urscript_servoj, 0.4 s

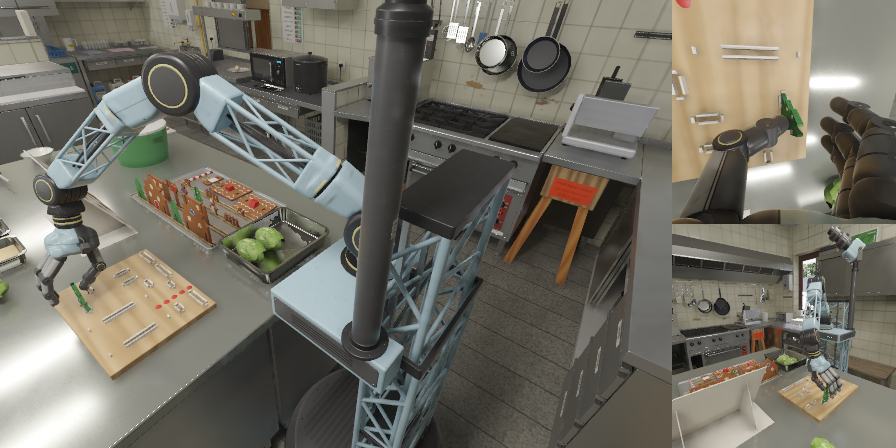R joints -26 52 7 79 13 51 -67, 704 473 96, -15 23 -96, 3 97 23, 45, tips 0 -6 173, 30 68 178, 0 62 180, -30 68 178. Torso joints 567. Base. Camera -263 559 794, 51 -64 -57, -77 -64 3
servoj([-0.4602, 0.9126, 0.1269, 1.3713, 0.2311, 0.8882, -1.1680])
rq_move(180)
set_thumb([0.000, -0.006, 0.173])
set_index([0.030, 0.068, 0.178])
set_middle([0.000, 0.062, 0.180])
set_ring([-0.030, 0.068, 0.178])
set_torso([0.567])
set_base([0.000, 0.000, 0.0000])

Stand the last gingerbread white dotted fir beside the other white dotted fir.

servoj([-0.4414, 0.8410, 0.1121, 1.3742, 0.2292, 0.9502, -1.1145])
rq_move(168)
set_index([0.030, 0.069, 0.178])
set_middle([0.000, 0.069, 0.178])
set_base([0.000, 0.000, 0.0003])
